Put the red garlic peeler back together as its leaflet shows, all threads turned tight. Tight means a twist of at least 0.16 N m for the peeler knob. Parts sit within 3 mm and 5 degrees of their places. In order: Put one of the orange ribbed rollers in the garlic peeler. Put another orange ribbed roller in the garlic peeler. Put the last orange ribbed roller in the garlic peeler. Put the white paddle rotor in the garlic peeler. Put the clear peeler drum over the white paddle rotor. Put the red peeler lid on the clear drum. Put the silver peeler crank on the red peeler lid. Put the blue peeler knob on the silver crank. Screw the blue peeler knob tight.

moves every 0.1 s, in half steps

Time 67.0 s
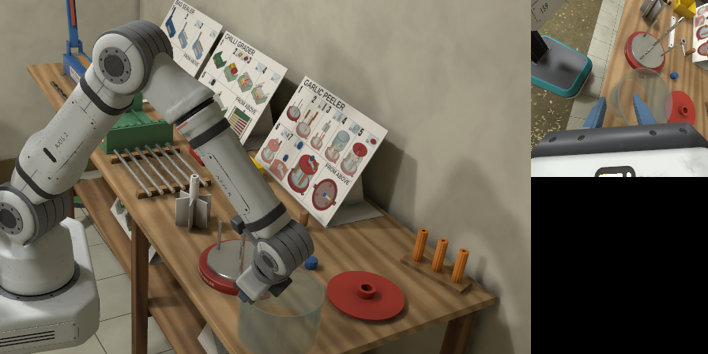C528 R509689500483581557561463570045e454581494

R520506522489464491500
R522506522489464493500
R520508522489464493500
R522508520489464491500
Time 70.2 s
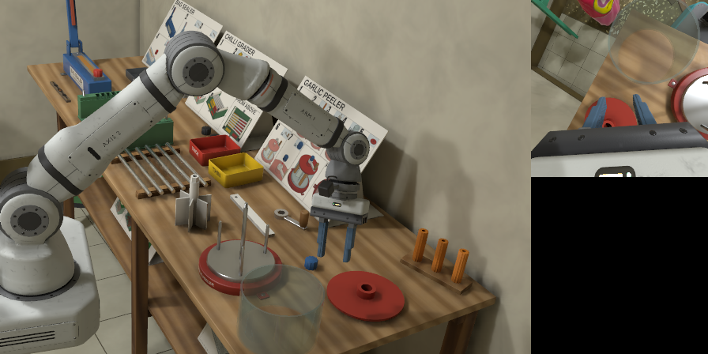C528 R552694538500593463409515539045e473596537

R537500535489464493500
R539502536489464493500
R539502536487464493500
R537498537486464495500
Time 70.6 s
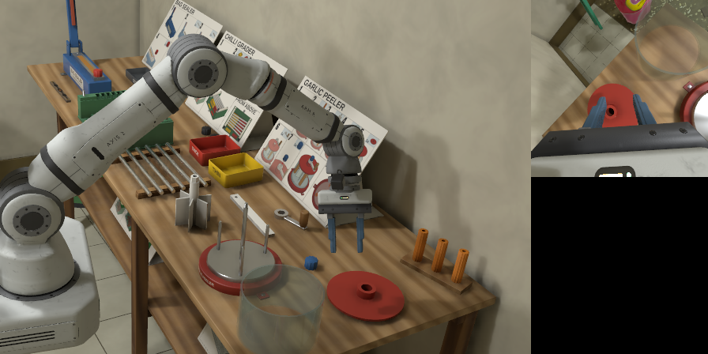C528 R560695546514589456403522512045e474599543

R539498538488464495500
R539500536488464495500
R539498538487462493500
R539498538487462493500
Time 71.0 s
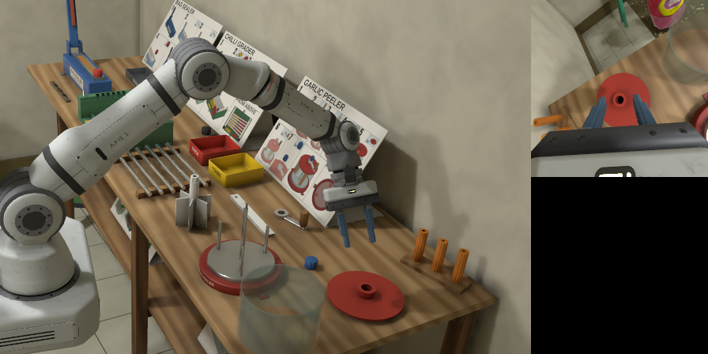C528 R568694554530584454405525484045e475602548

R539498540487464493500
R539496538486464495500
R539496540486464495500
R539496540486464495500
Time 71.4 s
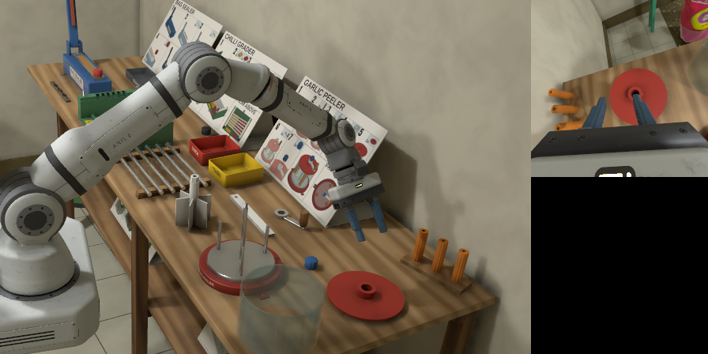C528 R577694562544578456413525457045e476605552

R538496542486464495500
R536496541486464495500
R534498541486464495500
R534496543486464495500
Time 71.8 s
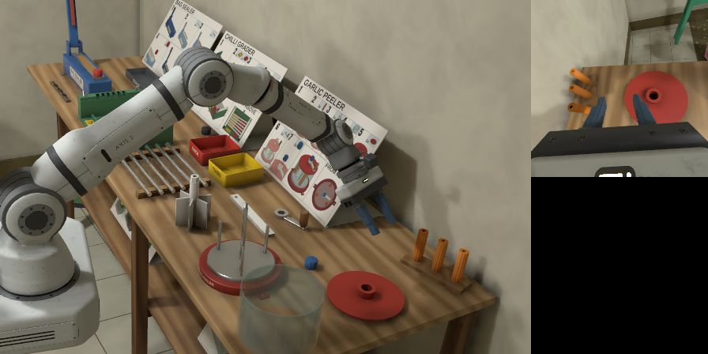C528 R584693571558572461428522434045e477608555

R534496543486464495500
R532498543484464495500
R530498545484464495500
R530500547484464495500
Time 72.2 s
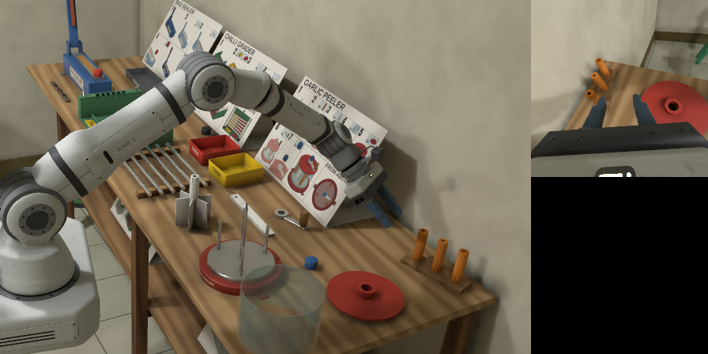C528 R591692580569565470449515416045e478612558

R530502545484466495500
R530506543482466494500
R532508543482466494500
R532514541484466495500
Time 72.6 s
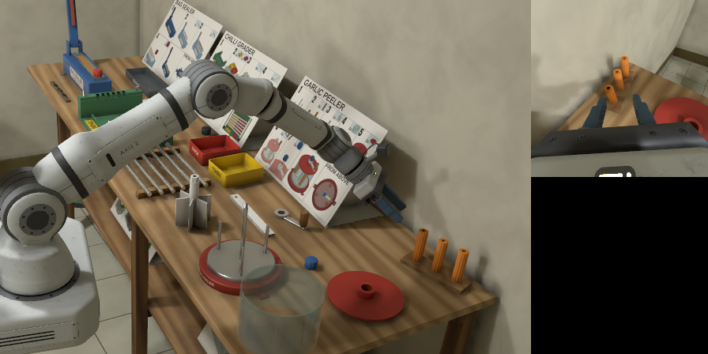C528 R598694589578560480471505404045e479617561

R531518531486474495500
R527522516492484497500
R517516508496492500500
hold
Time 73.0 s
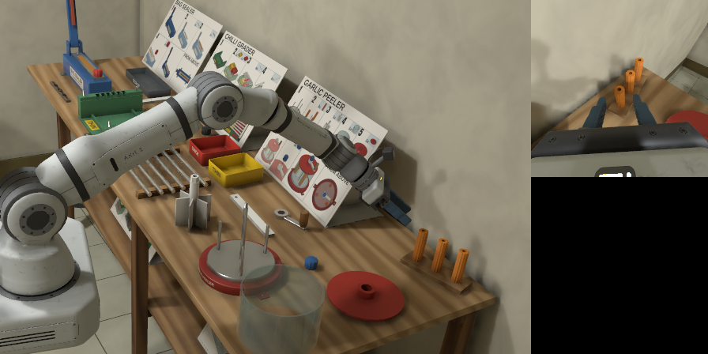C528 R603698593580558485482500402045e482623562

hold
R500498500
hold
R502502498
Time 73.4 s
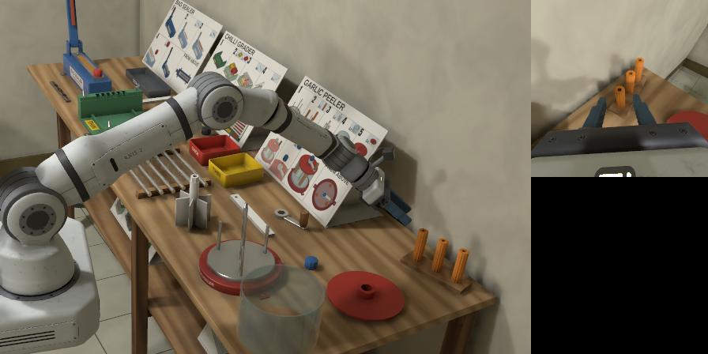C528 R603698593580558485482500402045e483623562

R514512495
R529522495
R539534493
R541538494
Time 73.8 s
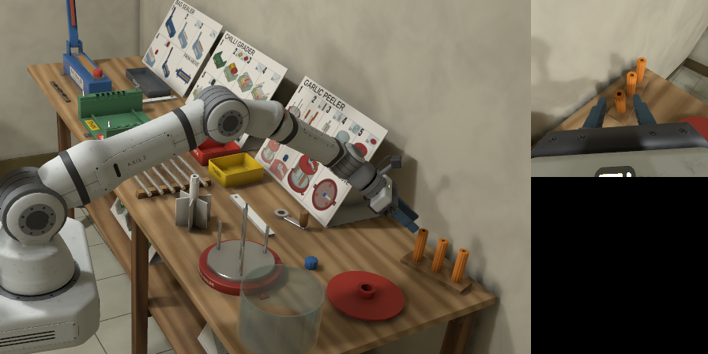C528 R609703592580558485482500402045e486630562

R537536493500498498500
R531530495
R523524494
R516518497
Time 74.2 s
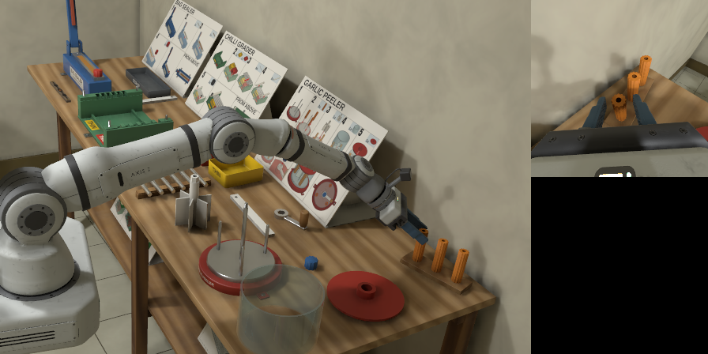C528 R615709590581557485482500402045e490641561

R508510499
hold
hold
R500498500500500500460
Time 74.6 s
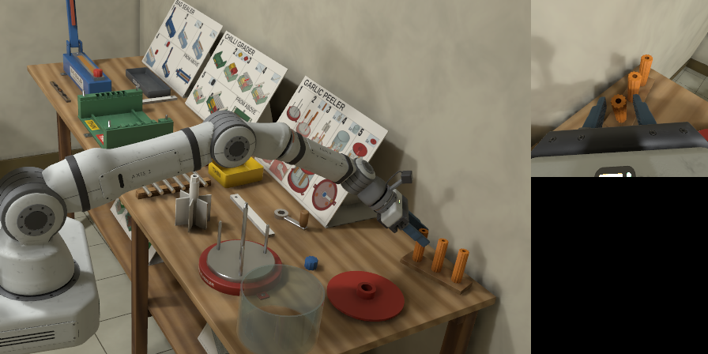C528 R616710590581557485482500402045e490643561

R500498500500500500460
R500498500500500500460
R498498500500500500465
hold
